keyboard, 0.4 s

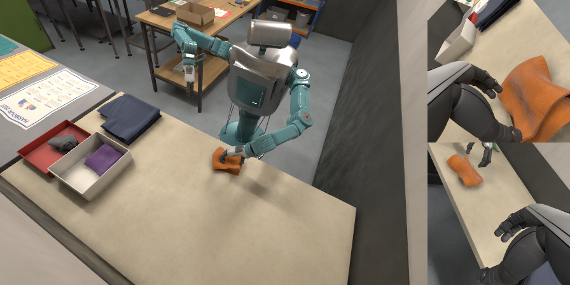R -76 713 911, 0 100 -3, -1 -3 -100, 60, tips 15 9 124, 21 85 125, 4 84 125. L 149 810 521, -2 100 0, 99 2 -16, 66, tips 15 -6 125, 21 -87 125, 4 -87 125. Base. Camera 1684, 6 79 61, 100 -7 0

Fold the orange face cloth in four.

L> a7 f31 w2 e1
